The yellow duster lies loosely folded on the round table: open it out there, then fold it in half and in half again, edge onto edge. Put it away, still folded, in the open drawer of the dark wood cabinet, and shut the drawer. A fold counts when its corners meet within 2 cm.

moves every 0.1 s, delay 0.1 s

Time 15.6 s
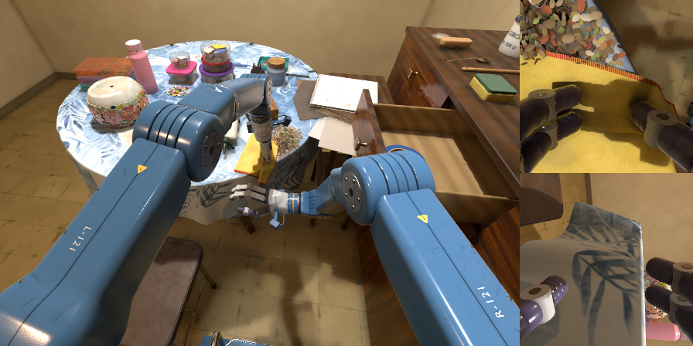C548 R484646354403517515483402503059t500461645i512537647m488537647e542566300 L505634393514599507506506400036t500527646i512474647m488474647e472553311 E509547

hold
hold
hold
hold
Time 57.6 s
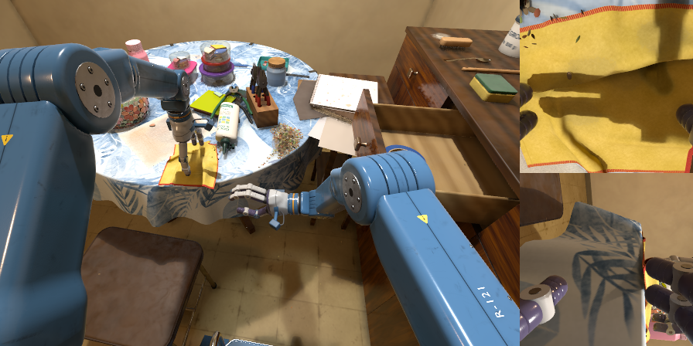C548 R484646354403517515483402503059t500461645i512537647m488537647e542566300 L448630386501600503486503401107t500563646i512438647m488439647e442533308 E509547

L502499496500518500500t500497500i500504500m500505500
L502499496500518500500t500496500i500504500m500504500
L502499497501518500500i500504500m500505500
L502499497501519501500t500497500i500504500m500504500
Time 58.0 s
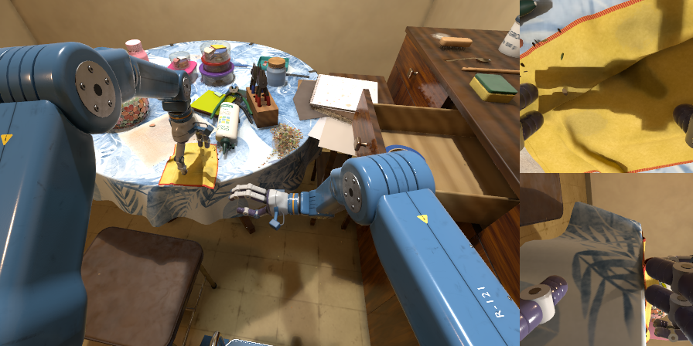C548 R484646354403517515483402503059t500461645i512537647m488537647e542566300 L450630385502600503459503409099t500559646i512442647m488445647e443533307 E509547

L502499496500519501500t500492500i500504500m500505500
L502499496500518500500t500497500i500504500m500504500
L502499496500518500500t500492500i500504500m500505500
L502499496501519501500t500499500i500505500m500504500
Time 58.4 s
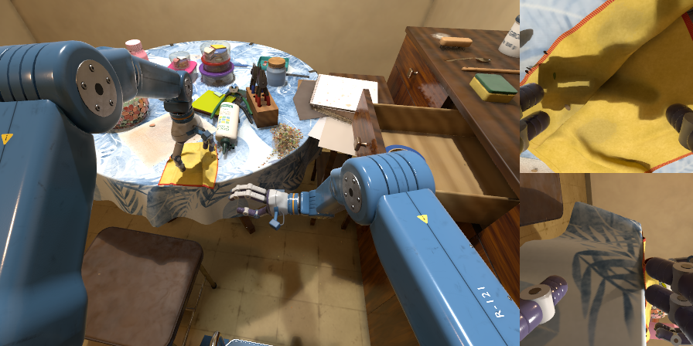C548 R484646354403517515483402503059t500461645i512537647m488537647e542566300 L451630385502600503436504423089t500554646i512447647m488450647e443532307 E509547

L502499496501519501500t500492500i500505500m500505500
L502499497500519500500t500499500i500505500m500504500
L502500497500519500500t500492500i500505500m500505500
L502500496500518500500t500499500i500505500m500504500
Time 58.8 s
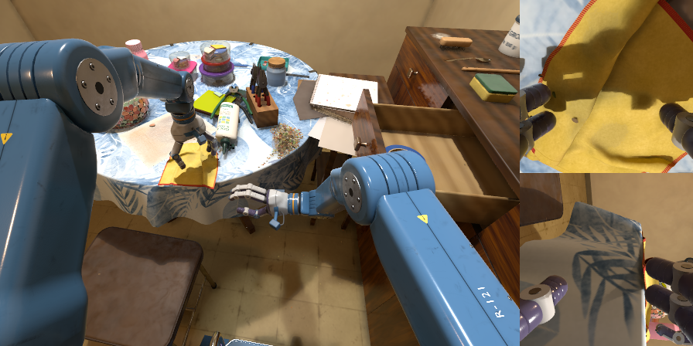C548 R484646354403517515483402503059t500461645i512537647m488537647e542566300 L452630385502600503417503444079t500549646i512452647m488454647e444532307 E509547

L502499496501518500500t500492500i500505500m500505500
L502499496501519501500t500499500i500505500m500504500
L502499496500518501500t500493500i500505500m500505500
L502499497500519500500t500496500i500505500m500504500
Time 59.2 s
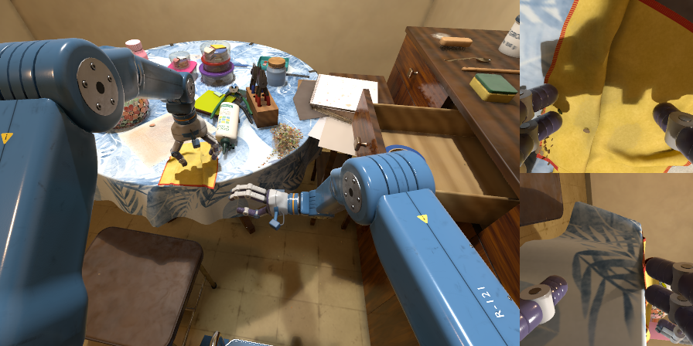C548 R484646354403517515483402503059t500461645i512537647m488537647e542566300 L453630384502600503405503469068t500544646i512457647m488459647e445532307 E509547

L502501497500518500500i500505500m500505500
L501504497500515500500t500496500i500505500m500503500
L501508497500512500500t500494499m500504500
L501512497t500497500m500501500
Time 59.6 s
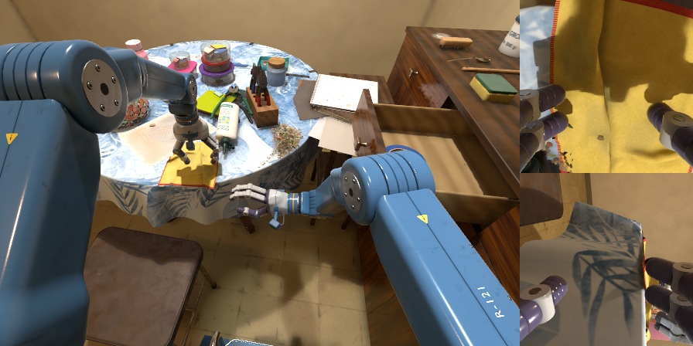C548 R484646354403517515483402503059t500461645i512537647m488537647e542566300 L454631384503600502400503493058t500539646i512463647m488464647e445533308 E509547

L500513498501502501500t500494499i500506499m500506499
L499509498t500501500i500501500m500499500
Lm500499500
hold
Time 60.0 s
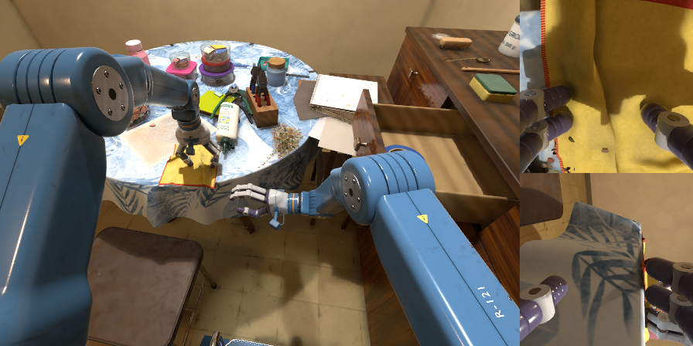C548 R484646354403517515483402502059t500461645i512537647m488537647e542566301 L454635384502600503400502497052t500535645i512466646m488467646e446534309 E509547

Lt500502501i500498501
hold
Li500497501
Lt500503501
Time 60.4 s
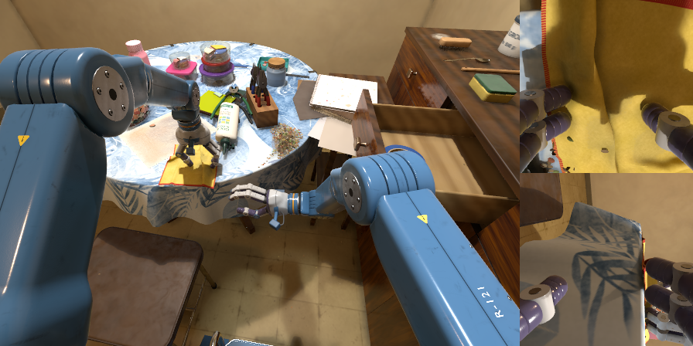C548 R484646354403517515483402502059t500461645i512537647m488537647e542566301 L454634384502600503400502497053t500535645i512466646m488465646e446534309 E509547

hold
Li500496500
hold
L499505497
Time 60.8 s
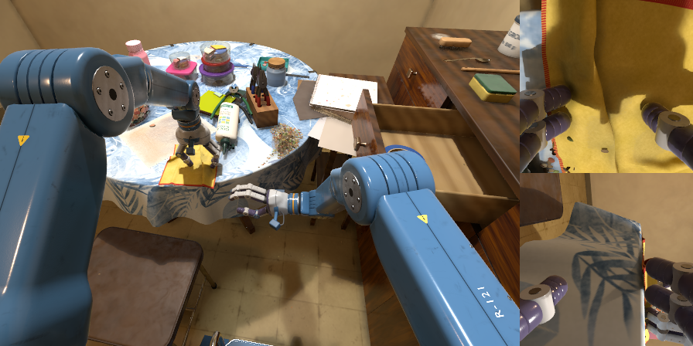C548 R484646354403517515483402502059t500461645i512537647m488537647e542566301 L454634384502600503400502497053t500536645i512465646m488465646e446534309 E509547

Lt500504501i500497501
hold
hold
Li500498501
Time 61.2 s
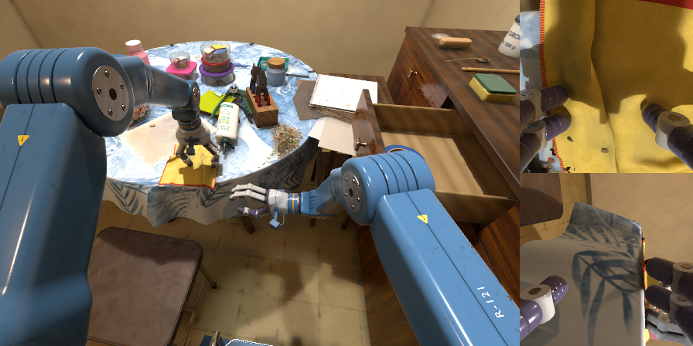C548 R484646354403517515483402502059t500461645i512537647m488537647e542566301 L454634384501600503400502497054t500536645i512464646m488465646e446534309 E509547

Lt500504501
Li500498501
hold
Lt500504501
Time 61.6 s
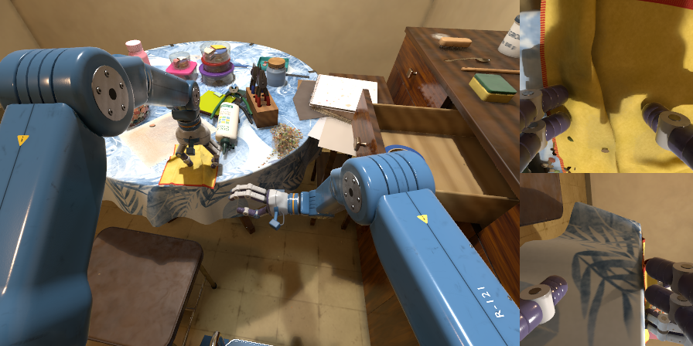C548 R484646354403517515483402502059t500461645i512537647m488537647e542566301 L454634384502600503400502497055t500536645i512464647m488465646e446534309 E509547

hold
Lt500504501i500498500
Lt500507501i500496500m500497500
L497505498t500508501i500495500
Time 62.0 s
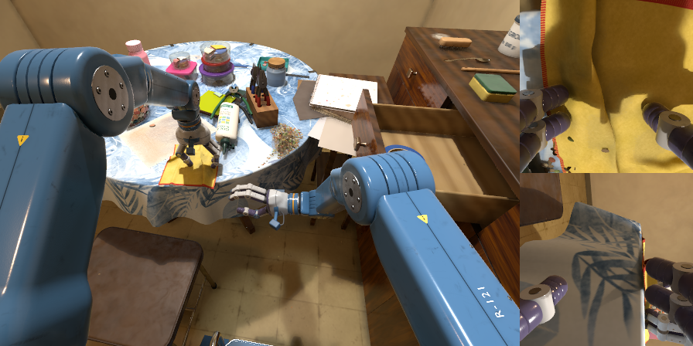C548 R484646354403517515483402502059t500461645i512537647m488537647e542566301 L454634384502600503400502497055t500536646i512464647m488465646e446534309 E509547

L496505499t500511501i500493500m500495500
L494505500t500510500i500494500
L494505500t500512500i500492500m500495500
L494505500t500510500
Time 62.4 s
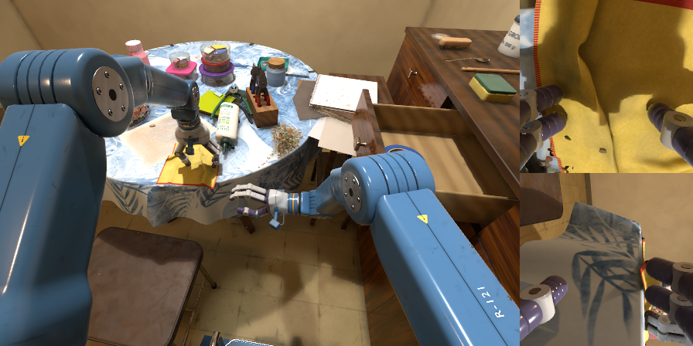C548 R484646354403517515483401502059t500461645i512537647m488537647e542566301 L453634385501600503400501497067t500543646i512458647m488460646e445535309 E509547

L494505500t500511500i500493500m500495500
L494505500
L494505500t500509499i500494500m500495500
L495504500
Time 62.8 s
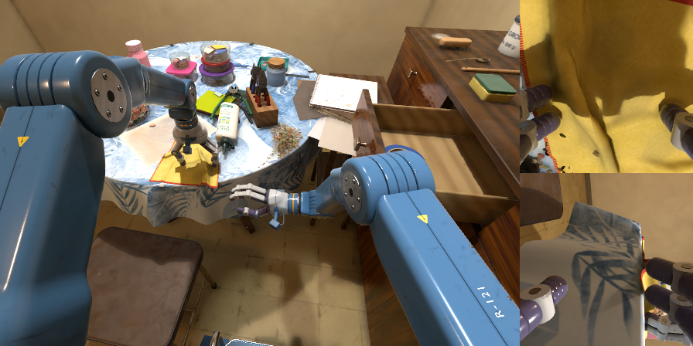C548 R484646354403517515483401502059t500461645i512537647m488537647e542566301 L451635386501600503400501497082t500552645i512451646m488456646e444536310 E509547

L495504500t500506499i500495500m500495500
L494504500t500503500m500495500
L494504500500499500500t500504500i500495500m500493500
L494504500t500503501i500497500m500494500
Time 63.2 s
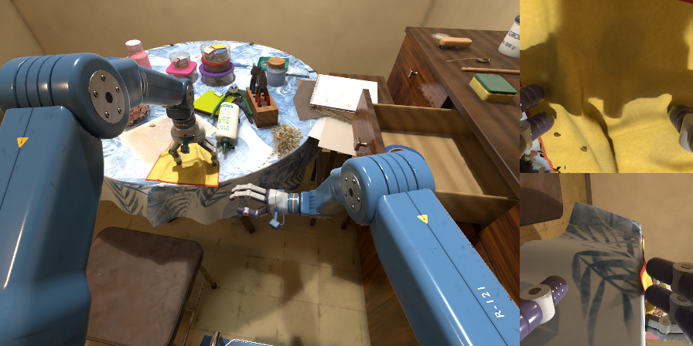C548 R484646354403517515483402502059t500461645i512537647m488537647e542566300 L450635386502600503400502497093t500557645i512445646m488450646e443537310 E509547

L494504500t500504501i500496500m500492500
L494504500
L495504500t500504500i500497500m500493500
L494504500m500495500
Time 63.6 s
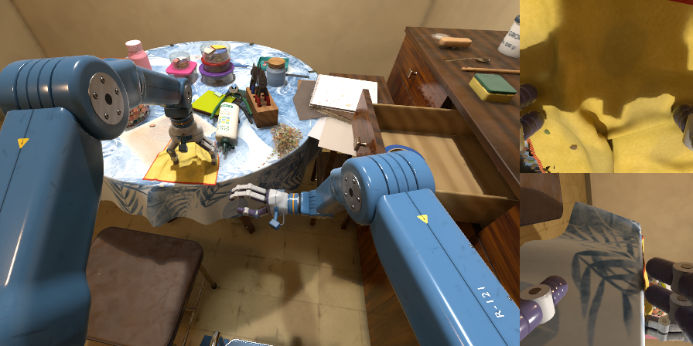C548 R484646354403517515483401502059t500461645i512537647m488537647e542566301 L448635387501600503400501496102t500561645i512440646m488442646e442538311 E509547

L494504500t500504500i500497501m500494500
L494503500500499499500
L495503500t500505500i500496500m500495499
L494503500i500498500m500499500
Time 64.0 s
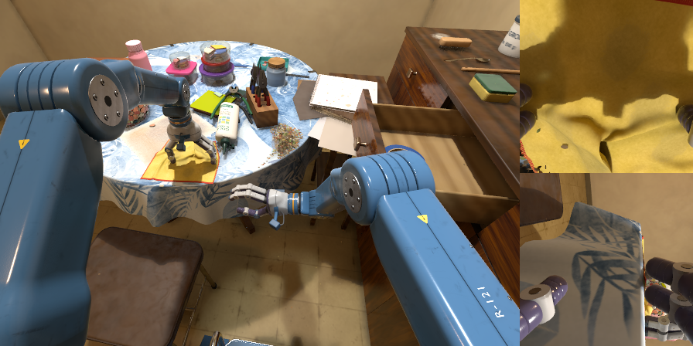C548 R484646354403517515483402502059t500461645i512537647m488537647e542566300 L447635388501600503400501496111t500565645i512436646m488436647e441538311 E509547

L494503500t500505500i500497500m500499500
L494503500
L495503499t500505499i500495500m500498500
L494503499499499499500t500505499
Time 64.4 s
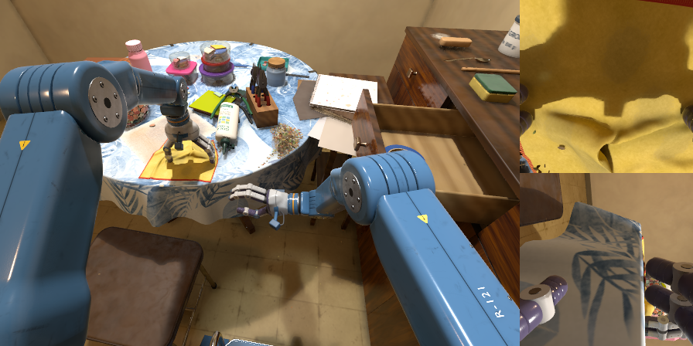C548 R484646354403517515483402502059t500461645i512537647m488537647e542566300 L445635390501600503400501496117t500568645i512434647m488435646e440540311 E509547

L494502499
L496493499t500504500i500497500
L497484497
L499484497t500500501i500501500
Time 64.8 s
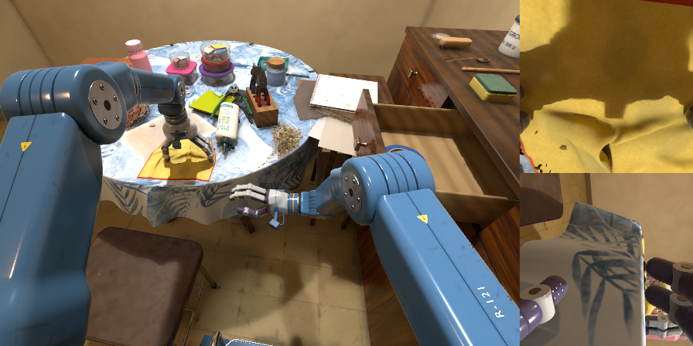C548 R484646354403517515483402503059t500461645i512537647m488537647e542565300 L444633390501600501400501496124t500572645i512430647m488433646e440539311 E509547

Lt500497501i500503500
hold
Lt500497500
hold
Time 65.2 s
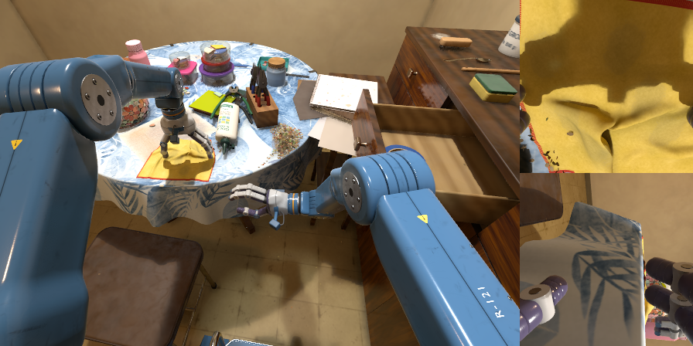C548 R484646354403517515483402503059t500461645i512537647m488537647e542565300 L444630390502600502400502495120t500570646i512432647m488433646e440538310 E509547

hold
hold
hold
hold
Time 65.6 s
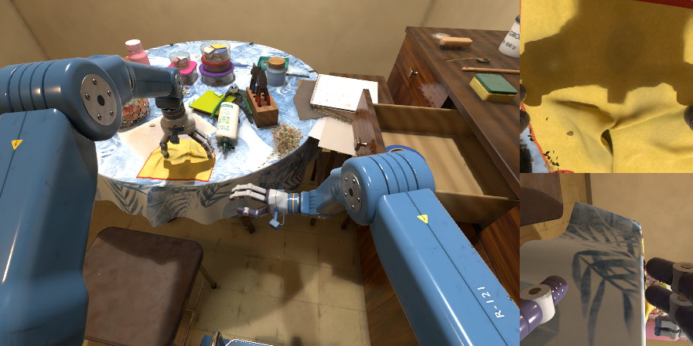C548 R484646354403517515483402503059t500461645i512537647m488537647e542565300 L444630390502600502400502495119t500569645i512432647m488433646e440538310 E509547

hold
hold
hold
hold
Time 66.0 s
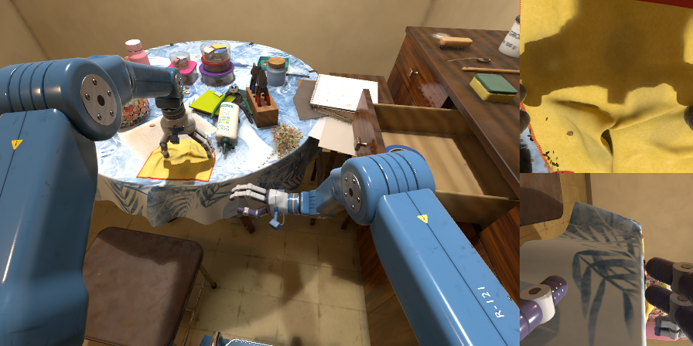C548 R484646354403517515483402503059t500461645i512537647m488537647e542565300 L444630390502600502400502495119t500569645i512432647m488433646e440538310 E509547

hold
hold
hold
hold
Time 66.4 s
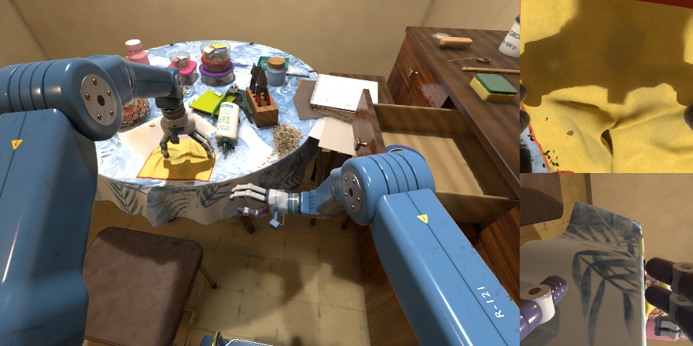C548 R484646354403517515483402503059t500461645i512537647m488537647e542565300 L444630390502600502400502495119t500569645i512432647m488433646e440538310 E509547

hold
hold
hold
hold
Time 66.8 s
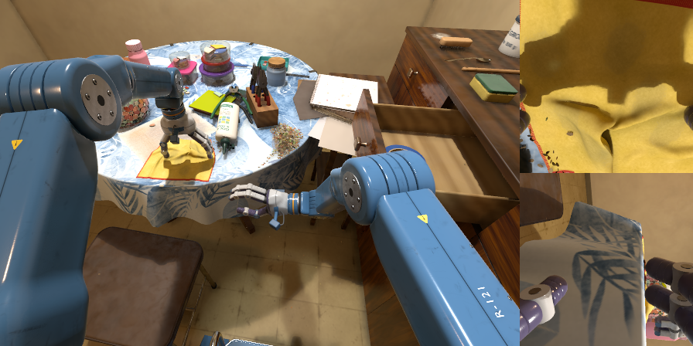C548 R484646354403517515483402503059t500461645i512537647m488537647e542565300 L444630390502600502400502495119t500569645i512432647m488433646e440538310 E509547

hold
hold
hold
hold
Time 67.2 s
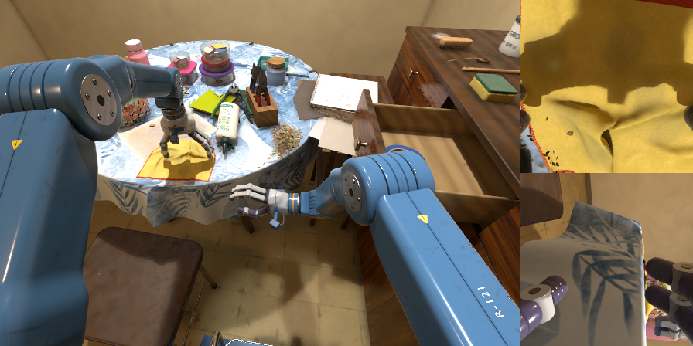C548 R484646354403517515483402503059t500461645i512537647m488537647e542565300 L444630390502600502400502495119t500569645i512432647m488433646e440538310 E509547

hold
hold
hold
hold
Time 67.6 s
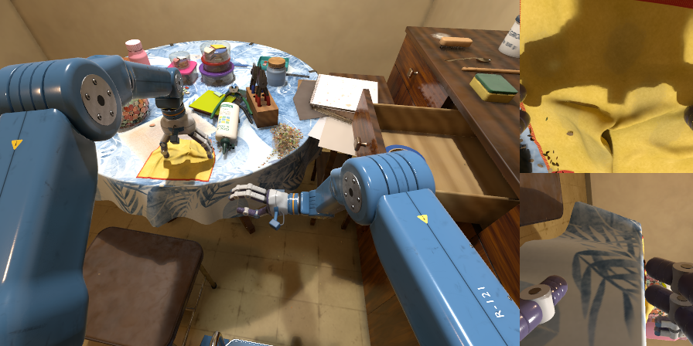C548 R484646354403517515483402503059t500461645i512537647m488537647e542565300 L444630390502600502400502495119t500569645i512432647m488433646e440538310 E509547

hold
hold
L499498498t500498500i500502500m500502500
L499497499t500497501i500503501m500504501
